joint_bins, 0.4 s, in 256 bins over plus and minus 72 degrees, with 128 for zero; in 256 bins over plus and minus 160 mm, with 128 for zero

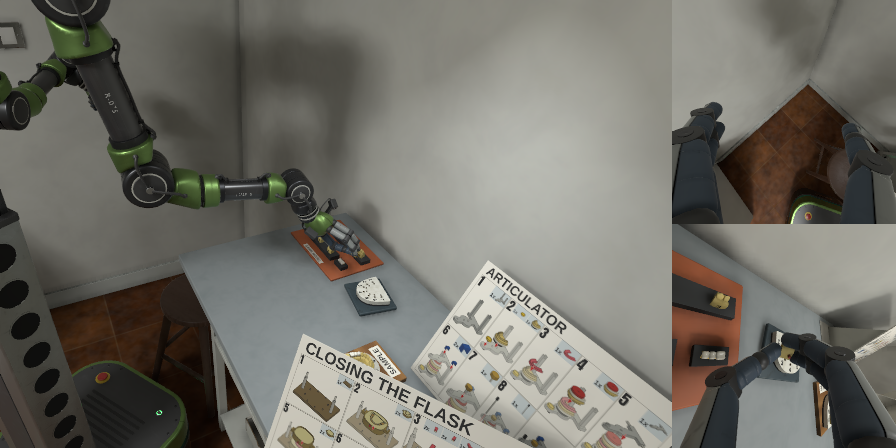R joints 38 5 79 -1 -59 54, 468 -619 97, 20 -83 -52, -28 -56 78, 3, tips 0 -11 144, 12 6 145, -12 12 146. L joints 30 10 90 45 -81 58, 611 416 183, 57 20 -80, 21 -97 -9, 126, tips 0 75 145, 12 -74 147, -12 -74 147. Torso joints 829. Base. Camera -471 -998 849, 75 35 -56, 47 -88 9

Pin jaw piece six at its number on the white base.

136 137 122 139 132 171 0 128 128 128 128 128 128 128 128 128 128 128 128 128 128 128 255 128 128 128 128 128 128 128 128 128 128 128 128 128
